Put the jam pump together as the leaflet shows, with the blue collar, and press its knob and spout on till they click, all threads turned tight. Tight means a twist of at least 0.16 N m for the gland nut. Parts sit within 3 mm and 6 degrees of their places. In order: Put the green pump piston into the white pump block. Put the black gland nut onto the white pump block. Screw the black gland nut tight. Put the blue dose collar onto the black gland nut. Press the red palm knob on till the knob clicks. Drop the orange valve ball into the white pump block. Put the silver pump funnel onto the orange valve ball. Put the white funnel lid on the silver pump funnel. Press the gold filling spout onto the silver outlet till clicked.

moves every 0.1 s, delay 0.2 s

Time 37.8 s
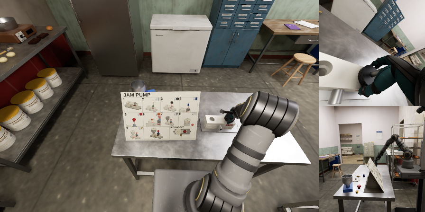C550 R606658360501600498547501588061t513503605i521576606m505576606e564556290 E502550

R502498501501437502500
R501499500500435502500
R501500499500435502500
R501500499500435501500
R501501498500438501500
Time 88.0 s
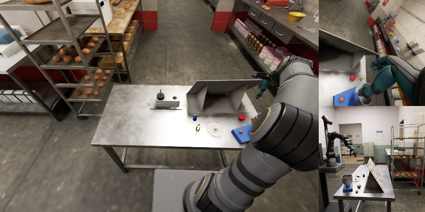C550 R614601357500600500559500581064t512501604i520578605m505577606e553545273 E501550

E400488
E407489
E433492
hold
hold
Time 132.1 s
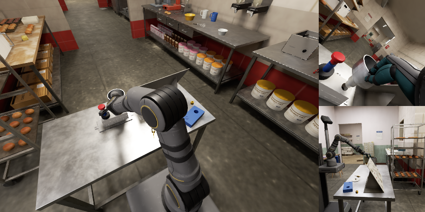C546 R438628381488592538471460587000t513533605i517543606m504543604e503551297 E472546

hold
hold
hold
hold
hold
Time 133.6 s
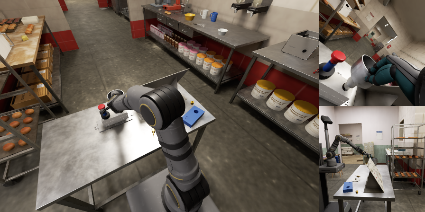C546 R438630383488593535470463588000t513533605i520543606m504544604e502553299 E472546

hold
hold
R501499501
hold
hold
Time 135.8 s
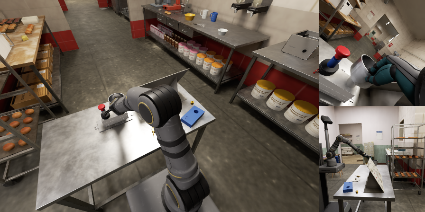C546 R438637383487594533470465589000t512533605i520543606m504544605e500555302 E472546

hold
hold
Rt502522490m501493496
hold
hold
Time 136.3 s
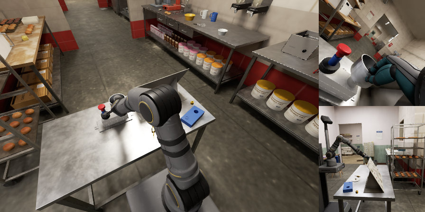C546 R439638383486593533471464589000t512533605i520543606m504544605e500555304 E472546

R501502501t500511496i499494498m499496498
R501502500t500499500i500499500m499500500
Ri500501500m499501500
R500500500t500499500i499502500m500502500
R500492500t500499500i499503500m500502500
R501482500499500500500t500499499i500504500m499503500
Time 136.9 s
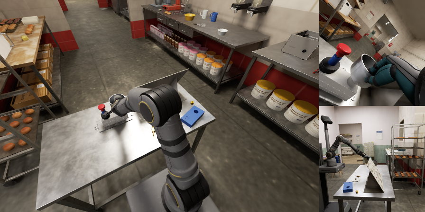C546 R439638383486593533471464589001t512531605i520543606m505545605e500555303 E472546

R506470498498501500500t501493499i501513499m500509500
R513464495497502500500t501488499i501521497m500514500
R530473489496504499500t501486500i500518499m501516501
R545487484494506498500m500510500
R557501483492507498500t500495500i500504501m500505500
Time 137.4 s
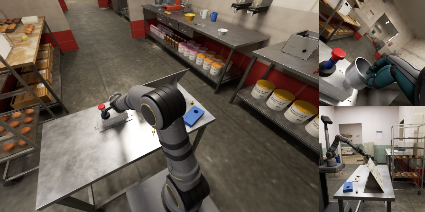C546 R441630382487594531472466590017t513524604i520553605m505554605e503552298 E472546

R560511484492507498500m500501500
R560520489492507498500
R558527493493507498500
R556532498493506498500
R554536500494506499500
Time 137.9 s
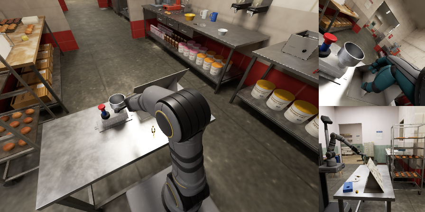C546 R463630376491597523480476595037t513515604i520564606m505564605e512546288 E472546

R553539502494506499500
R552540503494506498500
R552540504493506498500
R551539504492507498500
R550539505491509498500
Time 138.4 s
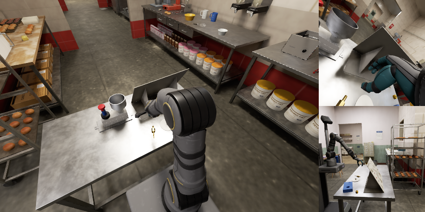C546 R487645375495599515488485598037t513514604i520564606m505564605e515547292 E472546

R548539507490510498500e512516531
R542538509492508498500e515518532
R534534511495505499500e519519529
R522526508498502499500e516516523
R511518505e512512515
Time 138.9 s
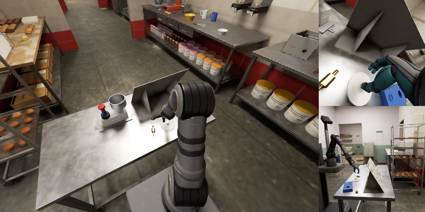C546 R508662377499600502500498600037t513514604i520564606m505564605e521553305 E472546

R504510502
hold
hold
hold
hold
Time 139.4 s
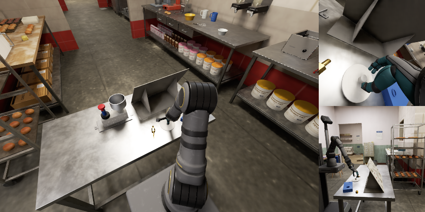C546 R514670379500600500502500600037t513514604i520564606m505564605e526557312 E472546

hold
hold
R499500500
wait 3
R500508500t500503500i500497500m500497500
R500515500i500498500m500499500
R499518500t500509499i500495499m500496499
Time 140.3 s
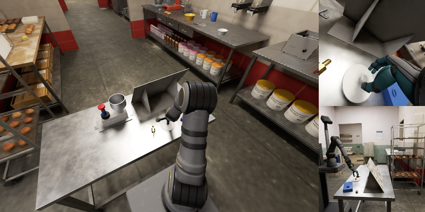C546 R514670379500600500502500600037t513514604i520564606m505564605e526557312 E472546

R499515500t500501500i500499500m500499500
R500509500t500506499i500496499m500496499
Rt500497500i500501500m500500501
Ri500501500
Rt500497501
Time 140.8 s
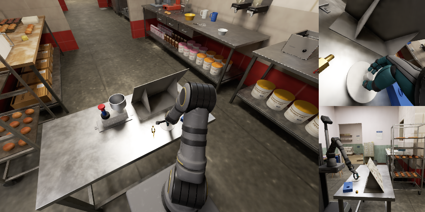C546 R514677379500600500502500600026t513521604i520560605m505560604e527561316 E472546

hold
Rt500502500i500498500m500497499
Rt500505500i500496500m500494500
Rt500505500i500496500
Rt500504500i500496500m500495500
Rt500504500i500496500m500494500
Rt500504500i500496500m500495500
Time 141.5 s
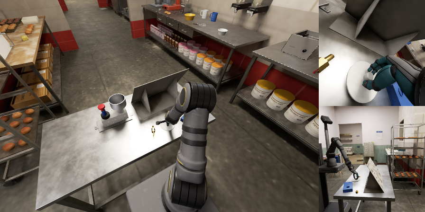C546 R514677379500600500502500600023t513521604i520558605m505556606e528561316 E472546

Rt500504500i500496500m500495500
Rt500499500i500496500m500500499
Ri500496500
Rt500504499i500499500m500497499
Rt501512497i500498499m500494498
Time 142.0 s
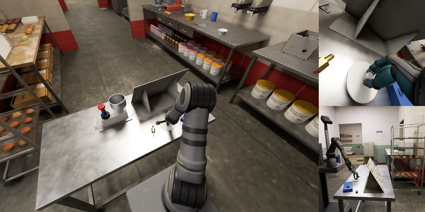C546 R514677379500600500502500600017t513523605i520552605m505552606e528561316 E472546

Rt501515496i499497499m500492498
R500499500i499496498
R500492500
R500483500
R498469500500498500500i499495499m499493497
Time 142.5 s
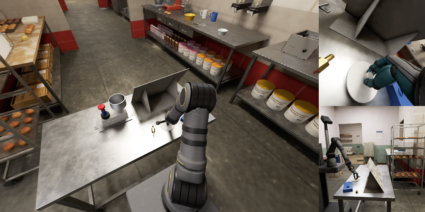C546 R514677379500600500502500600014t513525604i520552605m506551606e528561316 E472546

R494457500500495500500
R482449499500489500500t501514496i499494498m500491496
R471447497500483500500t501516495i499493497
R460449494499480500500
R455452492499480500500i499493498m499491496
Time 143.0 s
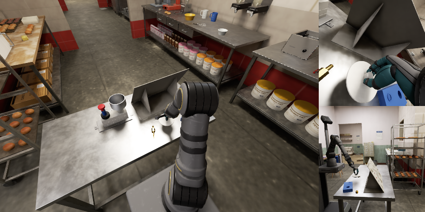C546 R510661379500600500494500600013t514525604i520552605m505551606e523553306 E472546

R450455489500482500500
R448457487500484500500m499490495
R447459486500485500500
R447461486499486500500
R445463489499486501500
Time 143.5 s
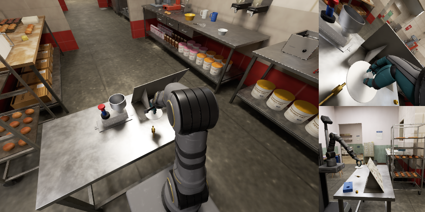C546 R490640374500600500466500594013t514526604i520552605m505550605e516546291 E472546

R444465494499486501500
R442469503500485500500
R441473512500484500500
R442479523500484500500
R443484532500485501500
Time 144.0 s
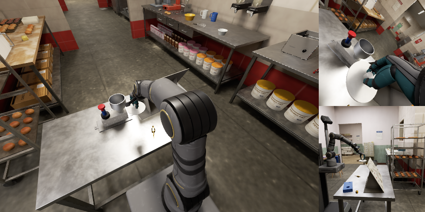C546 R465625372500600500446501584013t514525604i520552605m505550605e513545286 E472546

R446490539500485501500
R449496542500486501500
R459505541501489501500
R469513537501492501500
R482517526
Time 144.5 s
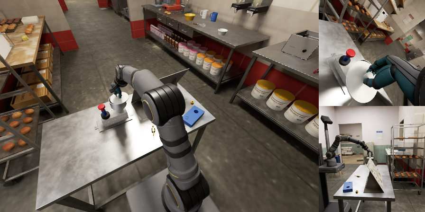C546 R441620386501600499429501570013t514525604i520552605m505550605e503554303 E472546

R491516516t499516495i499494498
R498510507
R500505503
hold
R501500501
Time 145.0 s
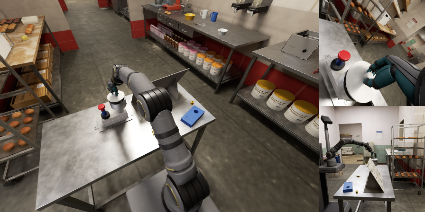C546 R434625394500600499425501566013t513525604i520552605m505550605e497566314 E472546

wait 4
R502499500
hold
hold
hold
R500503500
